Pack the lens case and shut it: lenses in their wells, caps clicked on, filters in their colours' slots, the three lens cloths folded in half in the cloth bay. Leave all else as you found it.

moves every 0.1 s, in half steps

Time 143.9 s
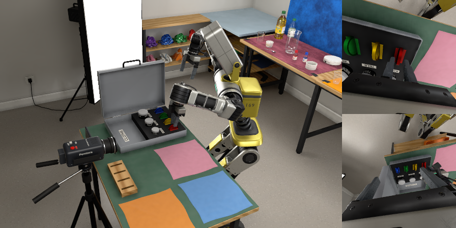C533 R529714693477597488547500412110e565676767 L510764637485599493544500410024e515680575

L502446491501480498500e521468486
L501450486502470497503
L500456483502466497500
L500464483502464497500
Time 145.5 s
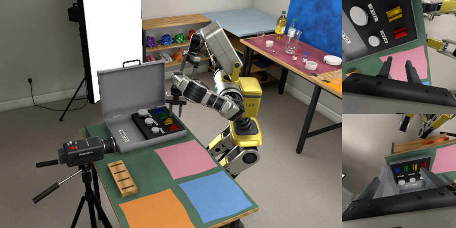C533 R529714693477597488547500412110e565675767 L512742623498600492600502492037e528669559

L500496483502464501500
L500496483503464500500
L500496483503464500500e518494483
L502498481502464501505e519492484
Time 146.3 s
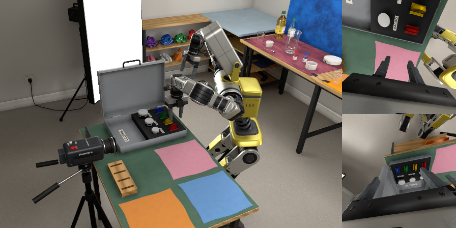C533 R529714693477597488547500412110e565676767 L512740615500600495589502545047e535667552

L500496483503464500500
L502496484503464500500
L500496483502464501500
L500496483502464501505
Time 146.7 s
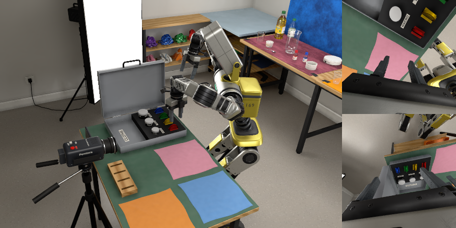C533 R529714693477597488547500412110e565676767 L512739611500600497573502568052e539667548

L500496483503464500500e520496487
L500498483503464500500
L501496486502466501500
L501496486502470501503e510508483
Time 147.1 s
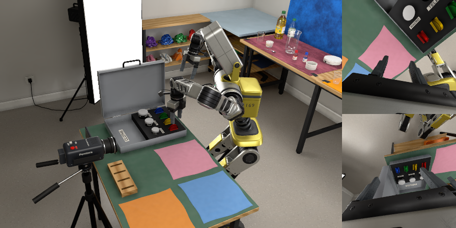C533 R529714693477597488547500412110e565676767 L512738608500600499552500585057e543667545

L501498488502476501500
L500500493500484500500
L500500497500492500500
hold
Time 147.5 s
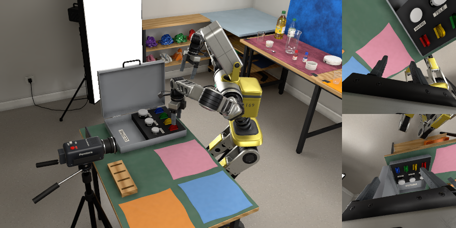C533 R529714693477597488547500412110e565676767 L512738606500600500540500591060e544668543

hold
B499500500
B491500500
B476500500
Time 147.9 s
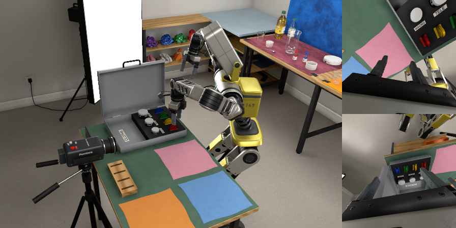C533 R529714693478597488547499412110e566676767 L513738606500600500540500591060e545668543

B461500500
B450500500
B448500500
B452500500
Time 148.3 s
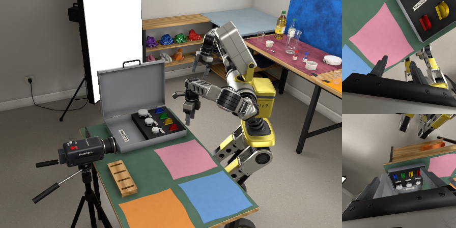C533 R550714693477597488547500412110e586676766 L533738605500600500540500591060e565668542

L498500499 B463500500
B479500500
B494500502
B501500509
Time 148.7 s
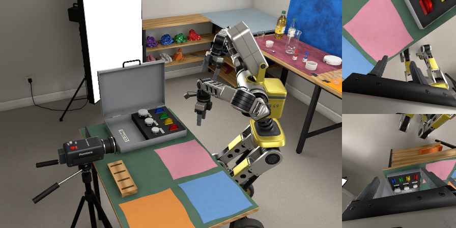C533 R561714692477597487547500412110e597676766 L544738605500600500540500592060e576668542

B502500521
R501500498 B501500533
B500500543
L501500498 B499500552
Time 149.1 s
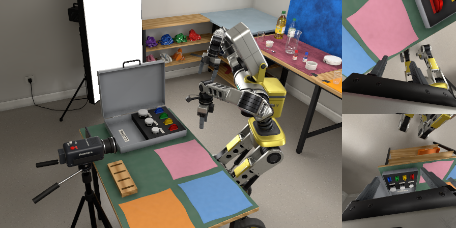C533 R556714686479597485555500416110e585676762 L548738598500600500532500595060e585668538

R500500500502498501500 B499500560
B500500567
R498500499500500500500 B500500573
B500500576
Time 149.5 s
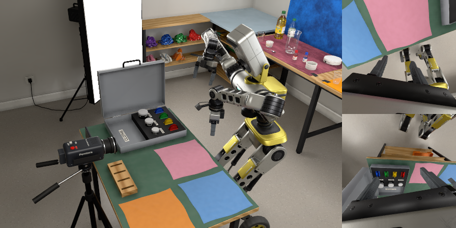C533 R549714671482597482571500429110e563675752 L559738583500600500512500599060e608668532

B500500578
B500500578
B500500576
B500500572
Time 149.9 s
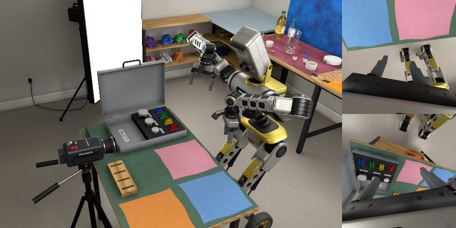C533 R546714652486597478585500448110e540675734 L576738569500600500489500599060e636668531

B500500567
B500500560
R502500501 B500500552
B500500542
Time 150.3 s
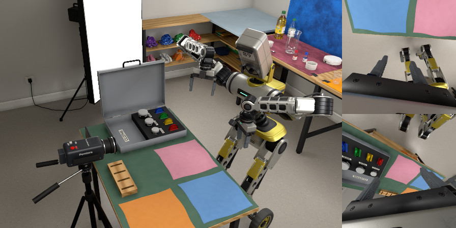C533 R546714637491597476593500464110e525675717 L592738561500600500470500596060e657668534

B500500532
B500500521
R499500502 B500500509
L497500500 B505500494
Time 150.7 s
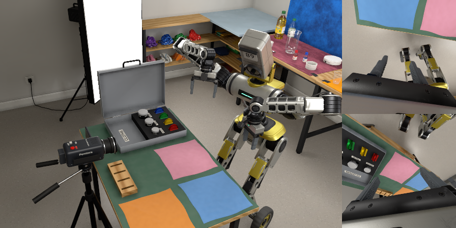C533 R547714632492597475596500471110e521675709 L598738559500600500464500593060e665668537

B514500477
B525499459
R497502500 B533498446
L497500500 B538498438
